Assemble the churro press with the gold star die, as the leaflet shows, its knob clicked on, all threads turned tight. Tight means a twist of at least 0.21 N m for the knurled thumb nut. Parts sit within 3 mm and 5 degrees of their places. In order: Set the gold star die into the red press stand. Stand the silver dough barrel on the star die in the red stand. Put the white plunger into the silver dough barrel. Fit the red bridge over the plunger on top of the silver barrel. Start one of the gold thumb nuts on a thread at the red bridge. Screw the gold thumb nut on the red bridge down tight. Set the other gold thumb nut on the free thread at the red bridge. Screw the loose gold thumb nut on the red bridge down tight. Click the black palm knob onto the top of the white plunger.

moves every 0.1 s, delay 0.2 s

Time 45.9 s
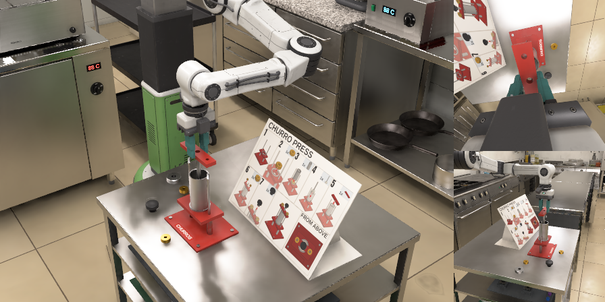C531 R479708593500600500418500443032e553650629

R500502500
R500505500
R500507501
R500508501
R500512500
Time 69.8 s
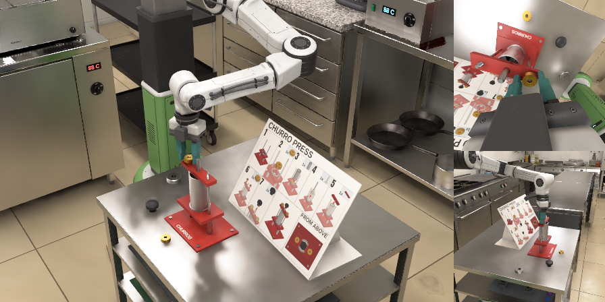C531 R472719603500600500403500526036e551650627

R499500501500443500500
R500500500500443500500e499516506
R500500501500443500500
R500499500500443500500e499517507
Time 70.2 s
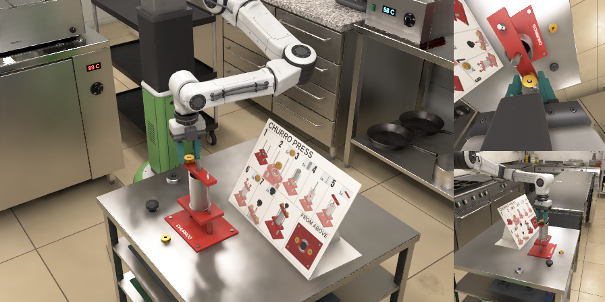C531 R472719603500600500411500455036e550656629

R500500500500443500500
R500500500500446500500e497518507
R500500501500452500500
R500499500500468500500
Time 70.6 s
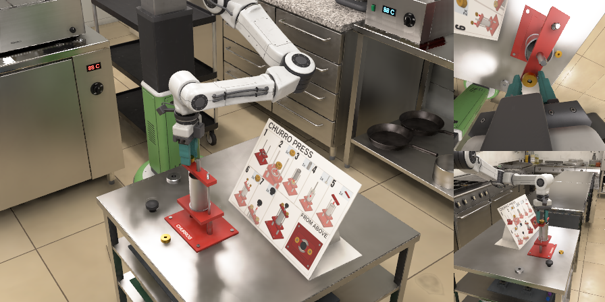C531 R472719603500600500473500404036e550663632

R500499500500484500481
R500500500499494500500
R500500501499498500500
R500500500500499500500
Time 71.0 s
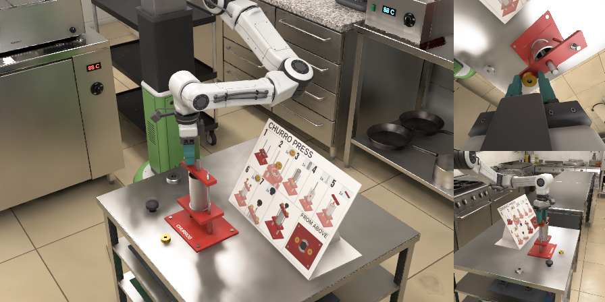C531 R472719603500600500513500401036e549669634

hold
hold
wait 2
R500500500500523500500e502488495
R500500500500547500500
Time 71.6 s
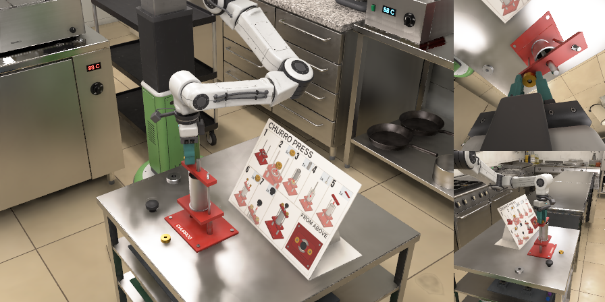C531 R472719603500600500514500401028e549669634

R500500500500557500500e503477490
R500500500500557500500
R500500501500557500500
R500500501500557499500e501481492
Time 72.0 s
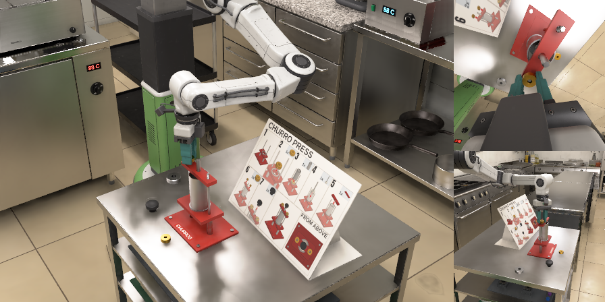C531 R472719603500600500452500412028e550661631

R500500501500557499500
R500500501500558500500e500481493
R500500501500558500500
R500500501500557499500
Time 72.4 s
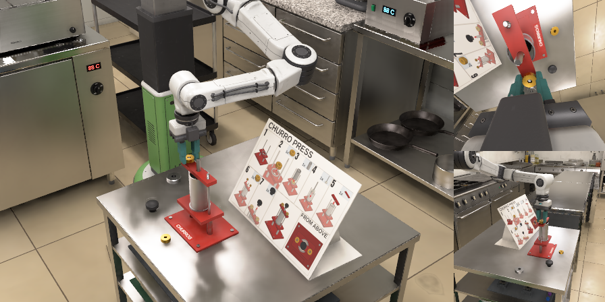C531 R472719603500600500403500476028e551653628

R500500501500557499500e499484494
R500500501500557500500
R500500501500557500500e499484495
R500500501500558499500
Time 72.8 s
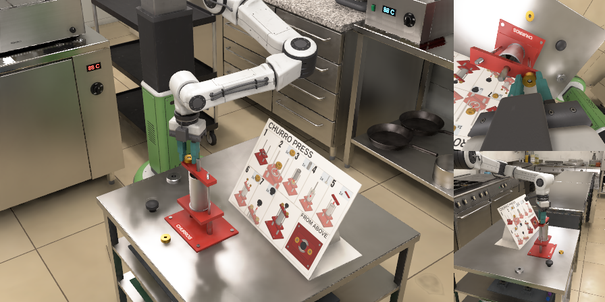C531 R472720603500600500412500547028e551649626

R500500501500558499500
R500500500500557500500e498487496
R501500500500557500500
R501500500500557500500
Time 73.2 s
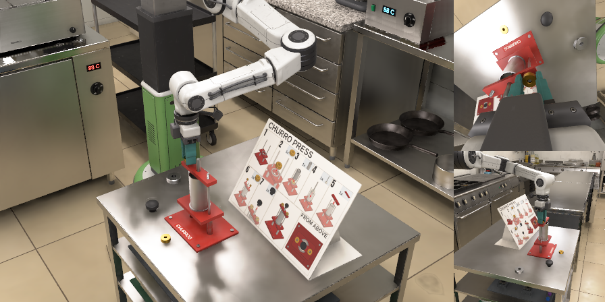C531 R472720603500600500486500599028e550641624

R501500500500557500500e498489497
R500500500500557500500
R500500500500558500500e498489497
R500500500500558500500
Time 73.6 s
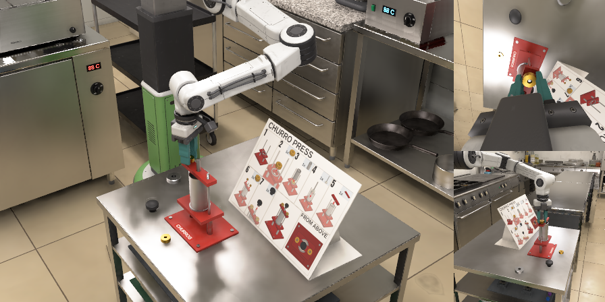C531 R472720603500600500563500577028e549637623

R500500500500557500500e499491498
R500500500500557500500
R500500500500557500500e499490498
R500500500500557500500
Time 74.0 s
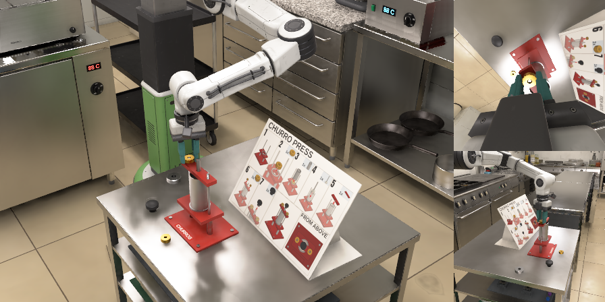C531 R472720603500600500599500515028e548634622

R500500500500556500500e498491498
R500500500500552500510
R500500500500534500508
R500500500500515500500
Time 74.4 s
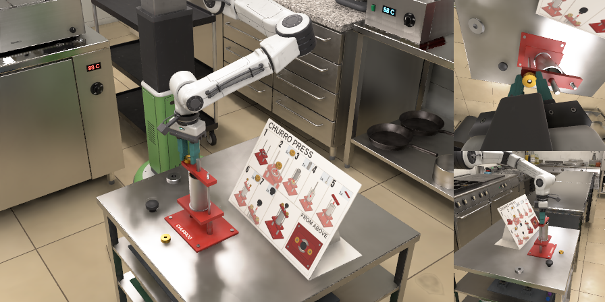C531 R472720603500600500572500430028e547630621

hold
hold
hold
hold
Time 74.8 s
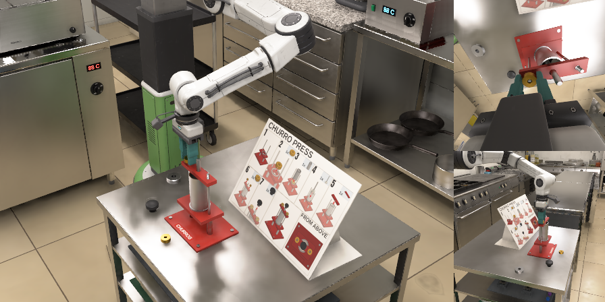C531 R472720603500600500555500416036e547630621

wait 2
R500499500500477500500e502502501
R500499500500454500500e501504501
R500500500500443500500
R500500500500443500500e503507502
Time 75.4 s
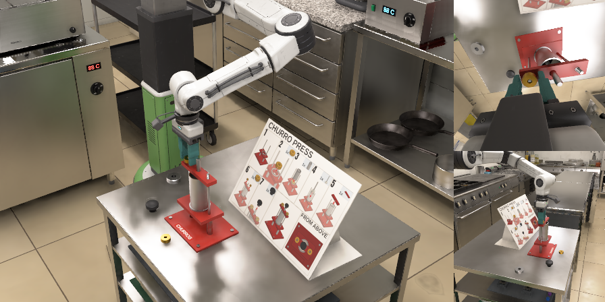C531 R472720603500600500572500430036e547631621

R500500500500443500500
R499499501500443500500e503506502
R499500501500443500500
R500500500500443500500e502507502
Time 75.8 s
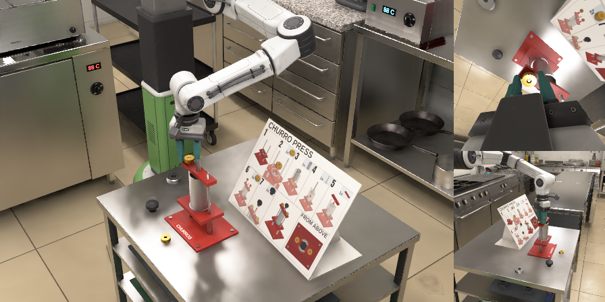C531 R472720603500600500600500506036e548634622

R500500500500442500500
R500499500500442499500
R500499500500443499500e502508502
R500500500500443500500
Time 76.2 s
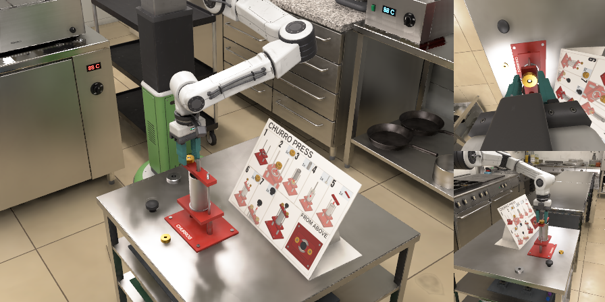C531 R472720603500600500570500571036e549637623

R500500500500443500500
R500500500500443500500e501511503
R500500500500443500500
R500500501500443500500
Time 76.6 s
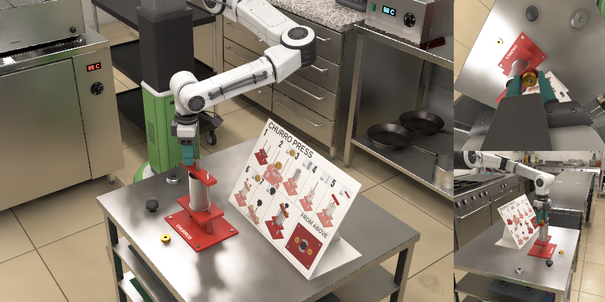C531 R472720603500600500484500599036e550643624

R500500501500443500500e501513504
R500499500500443499500
R500499500500442500500
R500500500500442500500e502515506
